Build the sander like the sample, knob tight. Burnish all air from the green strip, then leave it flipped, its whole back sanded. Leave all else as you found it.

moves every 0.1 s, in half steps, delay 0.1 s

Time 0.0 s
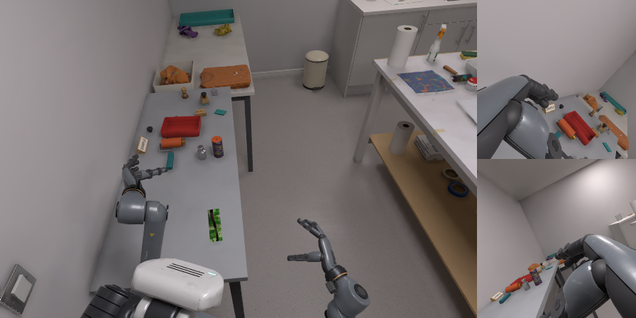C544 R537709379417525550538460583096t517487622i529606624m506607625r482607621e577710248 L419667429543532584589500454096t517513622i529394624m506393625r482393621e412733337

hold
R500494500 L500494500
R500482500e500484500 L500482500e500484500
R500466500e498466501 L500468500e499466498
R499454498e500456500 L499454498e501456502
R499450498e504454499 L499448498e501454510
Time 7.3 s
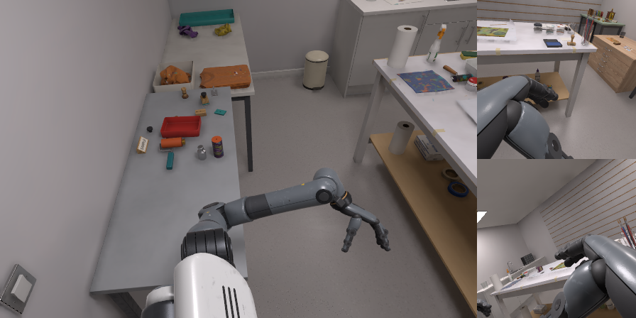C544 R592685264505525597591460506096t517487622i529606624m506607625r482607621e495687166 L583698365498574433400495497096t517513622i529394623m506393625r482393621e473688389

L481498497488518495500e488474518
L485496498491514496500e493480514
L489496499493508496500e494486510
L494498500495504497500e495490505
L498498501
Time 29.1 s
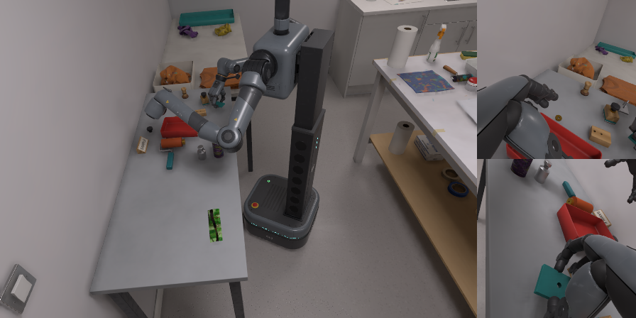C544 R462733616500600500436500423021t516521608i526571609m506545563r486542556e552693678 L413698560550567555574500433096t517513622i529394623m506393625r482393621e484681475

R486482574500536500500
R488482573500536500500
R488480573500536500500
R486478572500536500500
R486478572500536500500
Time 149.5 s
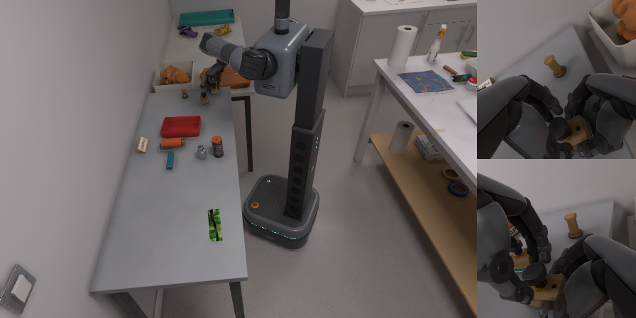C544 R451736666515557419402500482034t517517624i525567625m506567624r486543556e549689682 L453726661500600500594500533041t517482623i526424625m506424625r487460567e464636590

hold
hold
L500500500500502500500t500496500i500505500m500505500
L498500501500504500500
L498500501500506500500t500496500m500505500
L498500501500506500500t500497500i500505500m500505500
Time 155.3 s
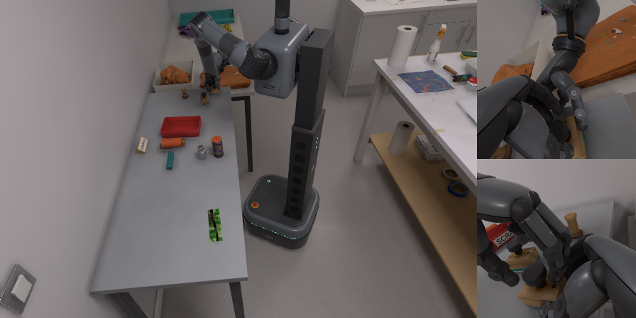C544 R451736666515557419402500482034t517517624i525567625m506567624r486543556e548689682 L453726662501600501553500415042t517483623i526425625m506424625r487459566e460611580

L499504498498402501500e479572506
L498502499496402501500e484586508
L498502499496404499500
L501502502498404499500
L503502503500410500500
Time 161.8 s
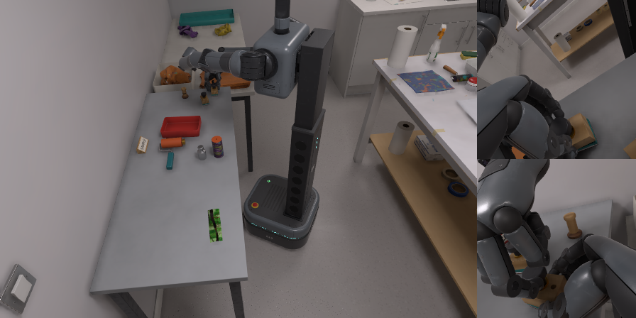C544 R451736666513557419401500484034t517516624i525567625m506566624r486543556e550689682 L453726661500600501401500483023t519473623i525432625m506436624r486457556e461653584

hold
hold
R500502500t498530492m499491497 Lt497477492m500510496
Rt498515498i500493499m500495499 Lt497489497i500507498m500505498
Rt500499500i500500501m500499500 Lt501500500i500499500m500500501
Ri500501500m500501500 Lt500501500m500499500
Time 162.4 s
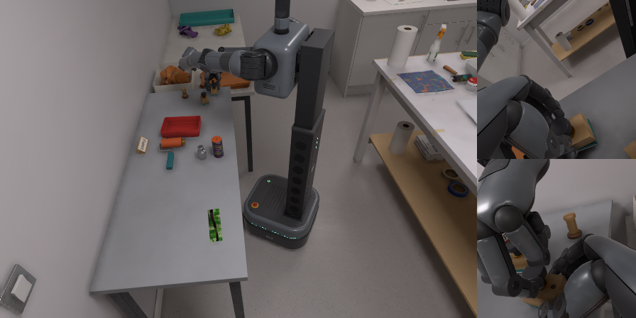C544 R451736666513557419401500484035t517515624i525567625m506566624r486543556e550689682 L453726661500600501402500482024t519474623i525432625m506435624r486457556e460652584

Rt500499500i500501500m500502500 Lt500502500i500499500m500498500
Rt500499500i500502499m500502500 Lt499502500i500499500m500498499
Rt500497500i500503500m500503500 Lt499503500i500497500m500497500
Rt500494499i501512499m500510500r500498504 Lt499508500i501491500m500489500r500502504
Ri501513499m500513500r500499505 Lt498507500i501492500m500488500r500501505
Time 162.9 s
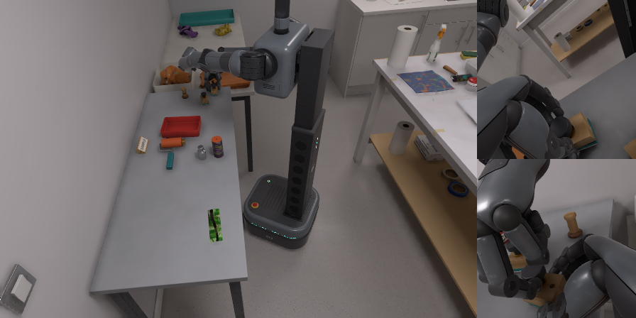C544 R451736666514557419401500483042t517512624i526571625m506570624r486543556e549689682 L452726661500600501402500483031t519477623i526428625m506432624r486457556e461653584

Rt499499499i501509499r500500506 L502500499i500496500m500492500r500501505
Rt499502500i500503500r500499506 Lm500498500r500501506
Rr500499505
Rt500502500 Li500501500r500501504
Rr500499502
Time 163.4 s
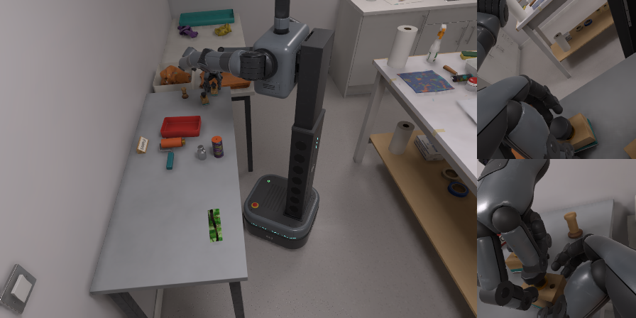C544 R451736666514557419401500483054t517511623i527582625m506582624r487540566e549689681 L453726661500600501401500483044t517484623i526423625m506423624r487459566e461652584

Rt500501500
Lr500500501
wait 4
L501498498500502500500
hold
hold
Rt500501500 L499498498
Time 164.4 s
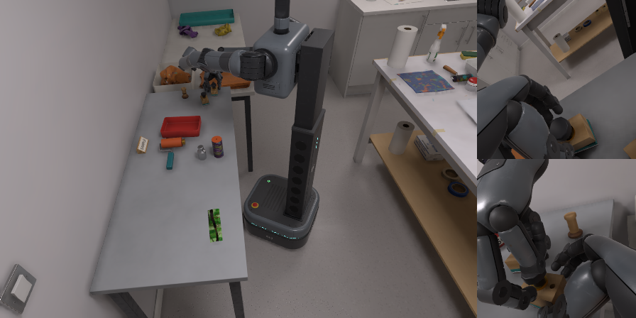C544 R451736666514557419401500483054t517511623i527582625m506582624r487540567e549689681 L453726661500600501401500484044t517484623i526423625m506423624r487459567e460652584

L501488498
Rt500508500i500496500m500497500r500500499 L501476498
Rt500502500i500498500m500498500r500501500 L497460488498494499500
Rt500504500i500498500 L490452476495484497500
Rt501512498i500494499m500494499r500500498 L482460461492474494500
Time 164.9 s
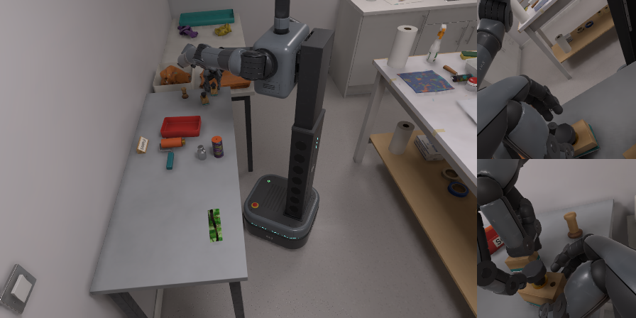C544 R451736666514557419401500483048t517515623i527579625m506580624r487540566e549689681 L452720659500600500402500480044t517484623i526423625m506423624r487459567e456646582

Rt501518497i499491499m500491498r500500497 L478478448491468490500
Rt501513498i499493499m500493499 L475488444489466490500
Rt500492501i500503501m500502501r500500502 L475492444489466490500
Rt500490501m500503501 L478492446489466490500
Rt500489501m500503501 L478492446489466488500
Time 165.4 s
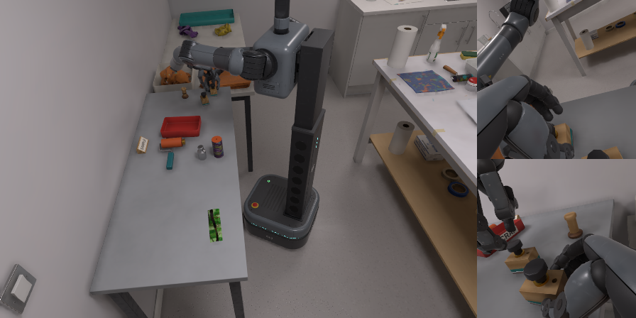C544 R451736666514557419401500483040t517520623i526577625m506576624r487540565e549689681 L446715645509599492413504452044t517484623i526423625m506423624r487459567e444634566

R501496504t500496501i500501500 L476492446489464488500
R499492511t500501500 L476494446489464490500
R495482522m500499500 L476494446489466490500e487472441
R494474526 L476494446491466490500
R491458521504502501500 L475494444491466490500
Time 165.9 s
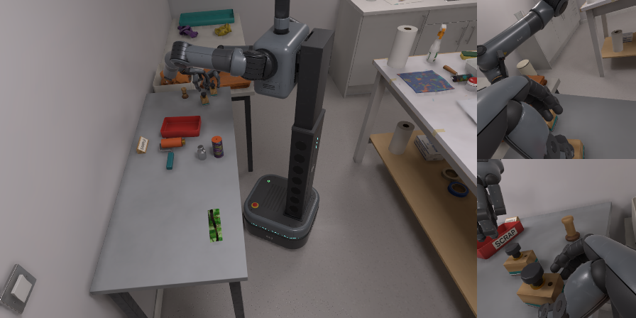C544 R450733669514557419401500483047t517515624i526578625m506578625r487540566e548688682 L441713630522597488434506425044t517484623i526423625m506423624r487459567e439628550

R484442510511504501500 L477494442491466488500
R477434498515506502500 L477492442493464487500
R470438489519508501500 L476492440495464489500
R465456484521510501500 L474492441495466487500
R462474483523510502500 L474492441495466487500
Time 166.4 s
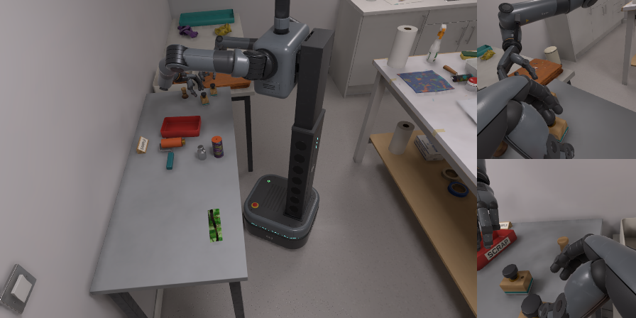C544 R444719670509567426401501488046t517515623i526578625m506578625r487540566e550683687 L435711615536593491462506407044t517484623i526423625m506423624r487459567e437623532

R463486485523510502500 L474492441496466486500
R463492485523510502500 L477492442496466486500
R462494483523510502500 L477492442498464486500e516504426
R462496481525510502500 L476492440499464488500
R462498481525510500500 L474492439501466487500
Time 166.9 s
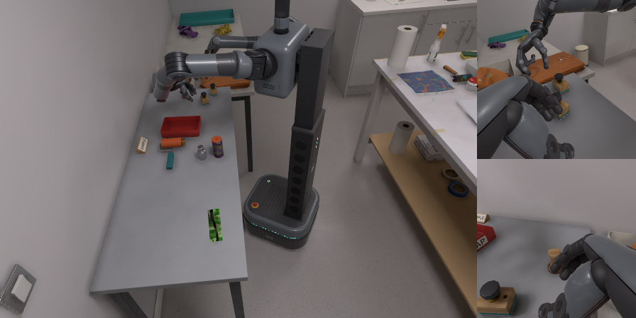C544 R434717666502582442400501498046t517515623i526578625m506578625r487540566e547680688 L428708599548587503496506400044t517484623i526423625m506423624r487459567e440622513

R462498483525510500500 L476490440500466485500
R461496483525510500500 L477492442502466485500
R462498483525510500500 L477492444503466487500
R462498483525508500500 L479492442503464487500e536506439
R462498483525508500500 L479490442503464487500e538510440
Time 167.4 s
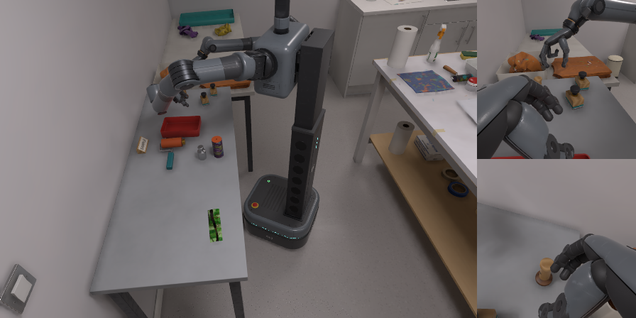C544 R423717662499593463400501507046t517515623i526578625m506578625r487540566e539678687 L422706584555581522529506404044t517484623i526423625m506423624r487459567e447622496

R460500481524510498500 L479490442505466486500e538502449
R460502481524510498500 L479490442505466486500
R463506485524510498500 L479492443504466484500
R465506484522510498500 L479492443503466487500
R469508485518508499500 L480490445503468487500
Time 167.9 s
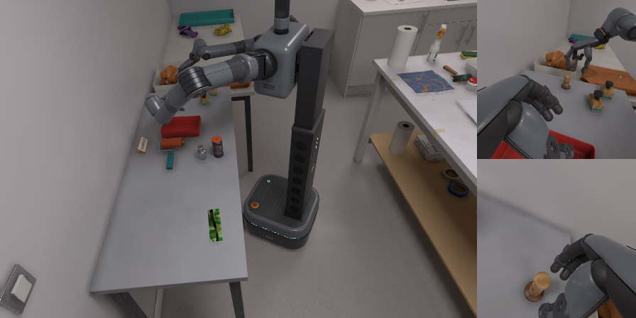C544 R413718659499599484401501516046t517515623i526578625m506578625r487540566e527677682 L416703569554572543559504419044t517484623i526423625m506423624r487459567e458622482

R477510490514506498500 L482492449503472489500
R486510493510504499500 L488494464502480493500
R491506496506502500500 L493496479501486496500
hold
R498502501502500499500 L499500498
